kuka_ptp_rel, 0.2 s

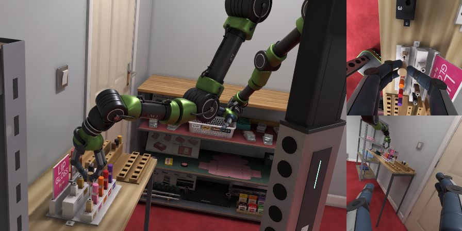R joints 11 40 2 40 -107 -84, 469 -90 114, -3 100 1, 90 2 43, 126, tips 0 -75 146, 12 74 147, -12 74 147. L joints 90 20 82 27 -76 133, 123 767 150, -3 -4 -100, 73 68 -5, 7, tips 0 12 144, 12 -12 146, -12 -13 146. Torso joints 800. Base. Camera -835 1248 705, 74 -60 -31, -61 -79 10

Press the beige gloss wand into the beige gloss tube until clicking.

R: PTP_REL {A1 -0.03, A2 0.28, A3 -0.60, A4 -0.05, A5 0.28, A6 -0.20}
L: PTP_REL {A1 0.07, A2 0.16, A3 -0.43, A4 0.08, A5 0.20, A6 -0.17}
L: GRIP(0.0)
